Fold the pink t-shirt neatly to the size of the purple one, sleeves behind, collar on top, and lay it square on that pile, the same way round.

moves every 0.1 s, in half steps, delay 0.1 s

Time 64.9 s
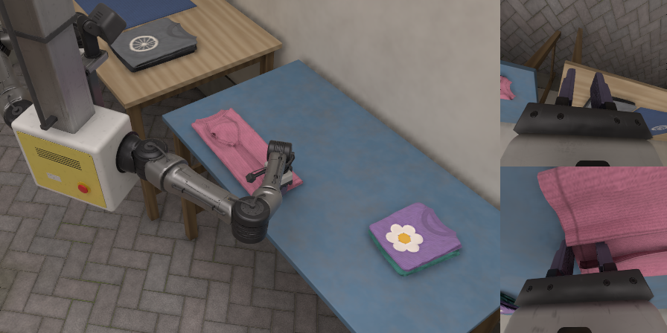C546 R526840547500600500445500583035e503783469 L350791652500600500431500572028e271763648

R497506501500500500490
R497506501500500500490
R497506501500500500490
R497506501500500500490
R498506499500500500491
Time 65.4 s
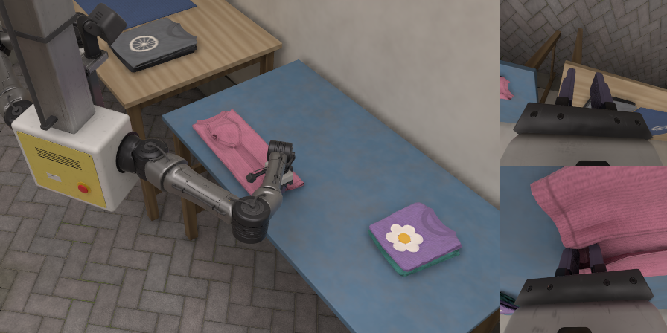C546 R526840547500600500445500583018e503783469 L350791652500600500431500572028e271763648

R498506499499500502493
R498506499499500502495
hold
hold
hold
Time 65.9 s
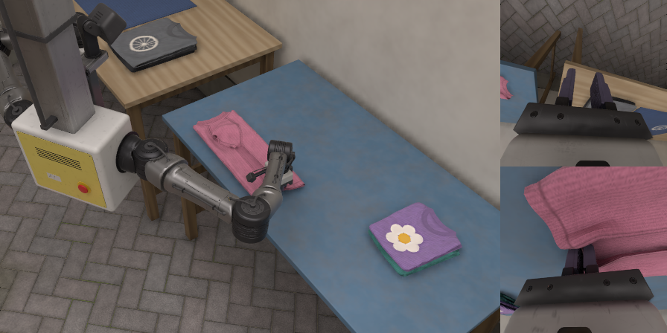C546 R526840547500600500445500583005e503783470 L350791652500600500431500572028e271763648

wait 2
R496494502
R494482505
R490472510
R490468515
R489468519
R488466521
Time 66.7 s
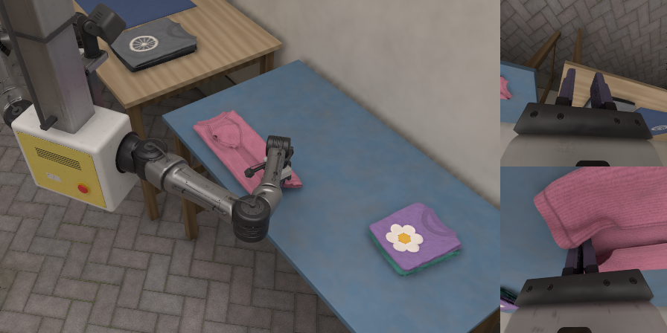C546 R525835549500600500445500583005e504782470 L350791652500600500431500572028e271763648

R485464521
R484462523
R483462525
R482462526
R479460530
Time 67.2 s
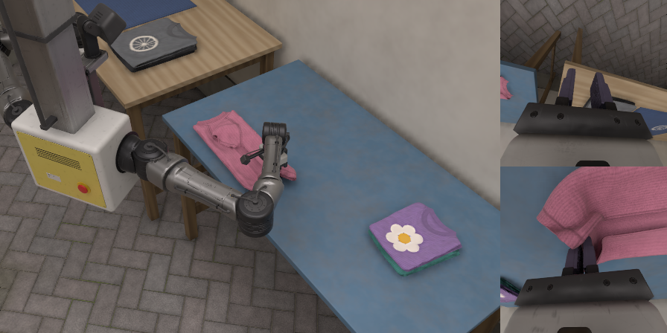C546 R521826555500600500445500583005e507782475 L350791652500600500431500572028e271763648

R478460531
R479460534
R478460536
R477458537
R474458538
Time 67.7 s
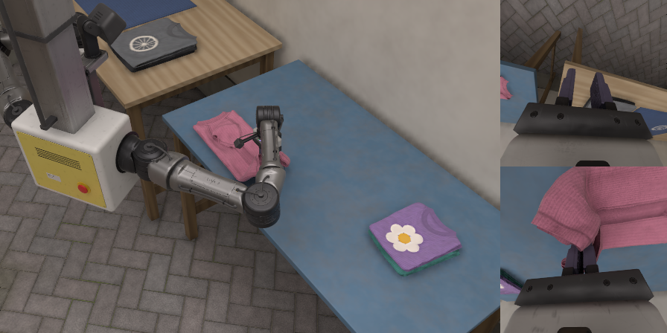C546 R516815563500600500445500583005e512782483 L350791652500600500431500572028e271763648

R473458539
R472460541
R472460544
R472462544
R469462544
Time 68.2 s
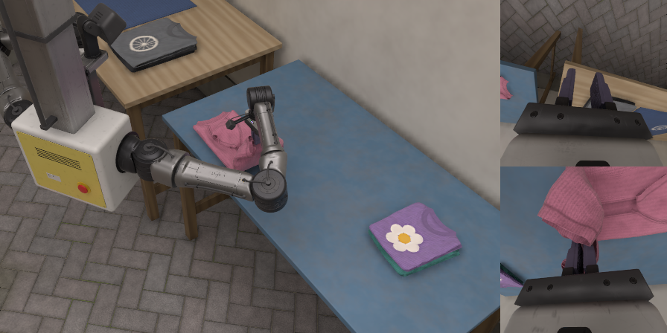C546 R509804574500600499445500583005e517781496 L350791652500600500431500572028e271763648

R470464543
R481478528
R492492512
hold
hold
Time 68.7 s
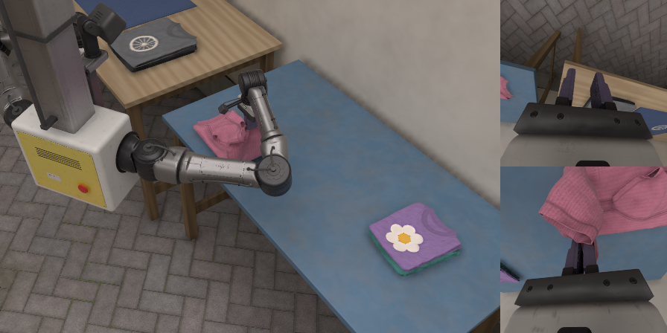C546 R503797582500600499445500583005e520779507 L350791652500600500431500572028e271763648

hold
hold
hold
hold
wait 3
R486486520490500493500e505484542
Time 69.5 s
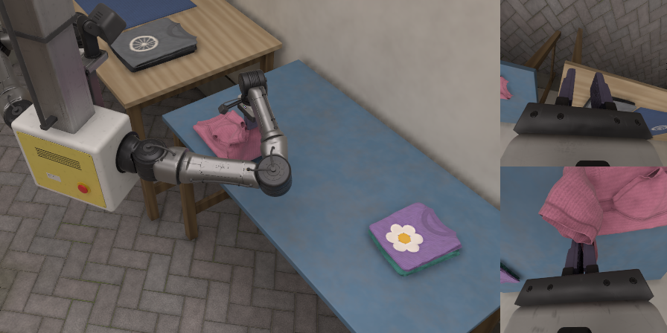C546 R503797582500600500445500583005e520779507 L350791652500600500431500572028e271763648

R473476539479500485500e510470587
R468478553475500480500e505450601
R468492553475500483500e496438590
R467502548475500483500e488432587
R465514547474500482500e482438592
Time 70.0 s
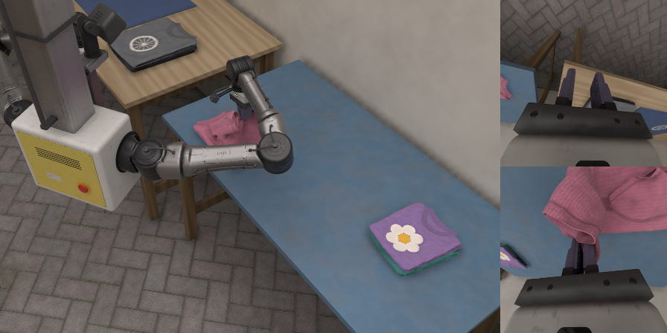C546 R497794591511598483446520582005e521770525 L350791652500600500431500572028e271764648

R465524551474500482500e476446598
R465528551474500482500e467446601
R466528549472500481500e459442598
R468530546472500481500e450444600
R469532544474500482500e442446598
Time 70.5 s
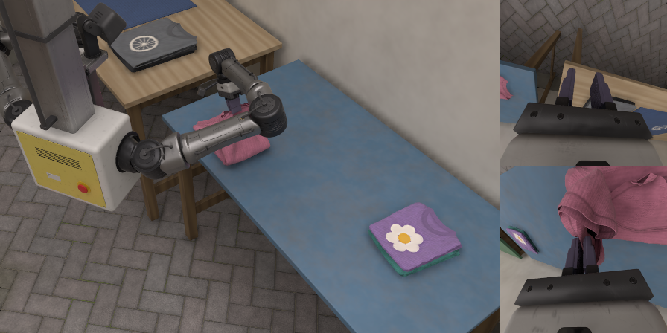C546 R489800604526588460452548573005e515755550 L350791652500600500431500572028e271763648

R469534544474500482500e434454598
R472534544474500482500e436476596
R473534542474500482500e441500593
R474534538472498481500
R475536536472498481500e439518584
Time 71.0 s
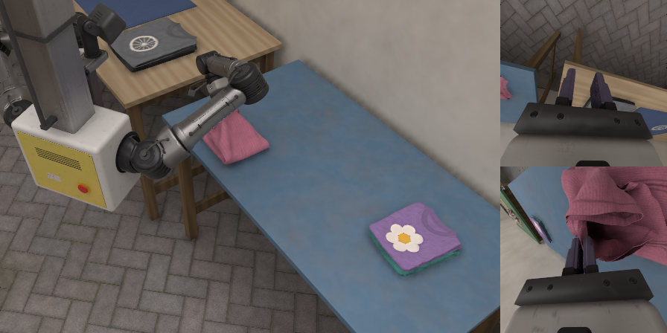C546 R481808616539570440462571559005e499746576 L350791652500600500431500572028e271763648

R476536535474500482500e429512582
R477536533474500482500e418506577
R479534530480500486500e429514563
R481534528e455524544
R483532525e475526529
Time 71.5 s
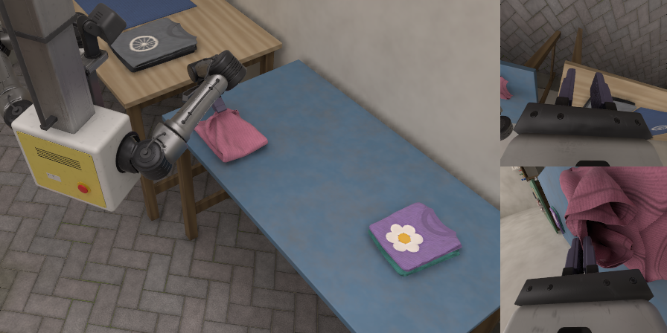C546 R475817625548547427474588540005e481750596 L350791652500600500431500572028e271764648

R484534523
R487532523
R486532520
R490530515
R492528512
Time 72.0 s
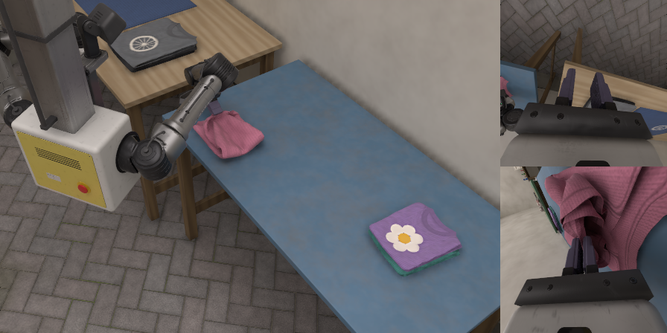C546 R471826631549547426474588539005e476758603 L350791652500600500431500572028e271763648

R495518507
R498508503
hold
hold
hold
R500500500
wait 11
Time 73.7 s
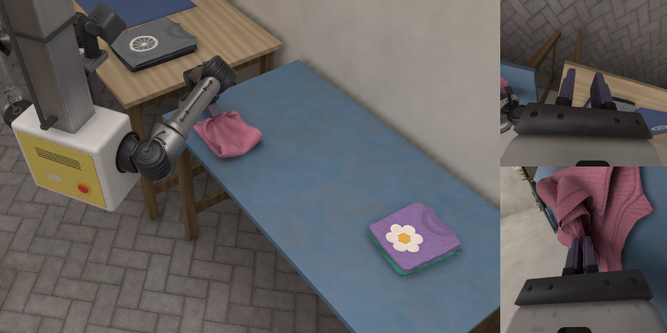C546 R470830632549547426474588539005e474761605 L350791652500600500431500572028e271763648

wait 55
R498502503502500501500
R495502507503500502500
R493504510505500503500
R491504513505500503500
R491506513507500505500
R491506513507500505500
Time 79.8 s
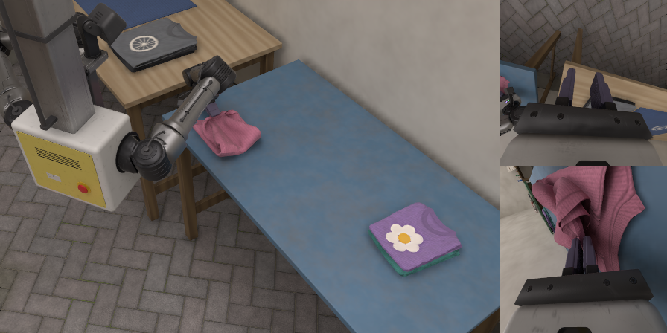C546 R469831635547551428472586542005e474762605 L350791652500600500431500572028e271763648

R493506514507500505500
R491504513507500505500
R492504512505500503500
R494504508505500503500
R497502505
